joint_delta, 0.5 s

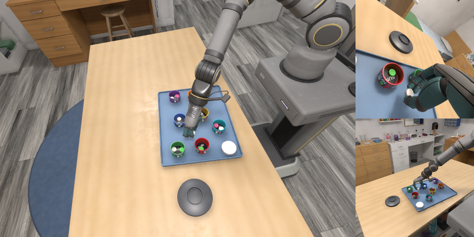R joints 40 54 51 110 -62 11 4, 501 112 57, 0 -2 -100, 73 68 -1, 13, tips 13 26 104, 20 51 105, 5 52 104. Torso joints 551. Base. Camera 597 437 606, -8 -58 -81, -97 23 -6

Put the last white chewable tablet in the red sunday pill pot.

R229356243553549334693496t501503500i499498500m500500500 B500500500
